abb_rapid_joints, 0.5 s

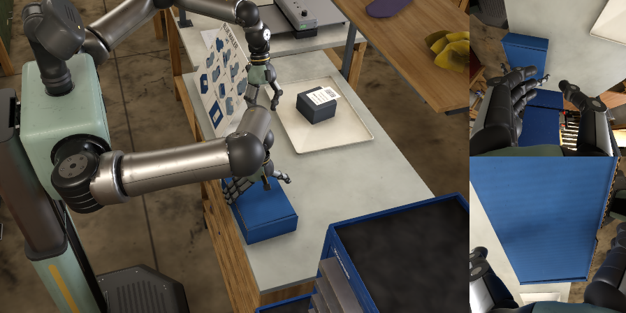R joints 101 15 -119 91 -63 10 -16, 543 -72 83, 0 1 -100, -100 -3 0, 126, tips 0 -102 125, 23 102 129, 0 102 129, -23 102 129. L joints 110 31 -108 81 -65 31 -26, 622 107 267, 1 -39 -92, 99 11 -4, 36, tips 0 28 145, 23 -26 147, 0 -26 146, -23 -26 147. Torso joints 809. Base. Camera 204 -969 1225, 20 67 -72, 96 -29 -1
T_ROB_R: MoveAbsJ [100.7,15.1,-119.2,90.6,-63.1,10.0,-16.4], vmax, fine, tool0;
T_ROB_R: g_MoveTo 126.1;
T_ROB_R: Set_thumb [0.0,-102.3,124.8];
T_ROB_R: Set_index [23.0,102.2,128.7];
T_ROB_R: Set_middle [0.0,101.8,128.9];
T_ROB_R: Set_ring [-23.0,101.7,129.0];
T_ROB_L: MoveAbsJ [110.3,30.7,-107.8,81.5,-65.3,31.4,-25.6], vmax, fine, tool0;
T_ROB_L: g_MoveTo 35.6;
T_ROB_L: Set_thumb [0.0,27.8,144.8];
T_ROB_L: Set_index [23.0,-25.8,146.8];
T_ROB_L: Set_middle [0.0,-25.5,146.2];
T_ROB_L: Set_ring [-23.0,-26.2,146.7];
Set_torso [809.0];
Set_base [0.0,0.0,0.0];

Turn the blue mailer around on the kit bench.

T_ROB_R: MoveAbsJ [98.0,14.4,-120.3,88.7,-61.5,8.4,-17.2], vmax, fine, tool0;
T_ROB_R: Set_thumb [0.0,-102.7,124.4];
T_ROB_R: Set_index [23.0,102.1,128.6];
T_ROB_R: Set_middle [0.0,101.9,128.4];
T_ROB_R: Set_ring [-23.0,102.2,128.4];
T_ROB_L: g_MoveTo 35.4;
T_ROB_L: Set_thumb [0.0,27.9,144.7];
T_ROB_L: Set_index [23.0,-25.5,146.9];
T_ROB_L: Set_middle [0.0,-24.7,146.8];
T_ROB_L: Set_ring [-23.0,-26.4,146.7];
Set_base [0.2,0.1,0.0];
